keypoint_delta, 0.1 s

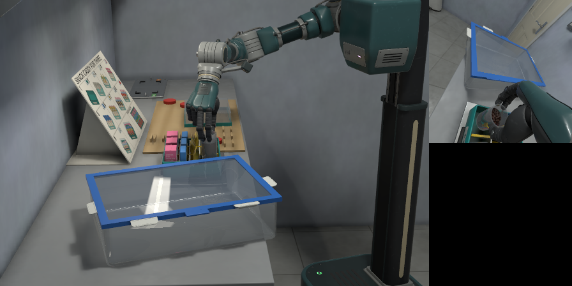R -24 511 1531, 0 100 1, -28 1 -96, 37, tips 15 19 124, 24 71 125, 6 72 125, -10 43 56, -22 42 51. Base. Camera 644, -1 33 94, 100 2 0

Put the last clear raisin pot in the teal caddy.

R501522500495500485504499514t501511498i500495499m500495499r500500500l500500500
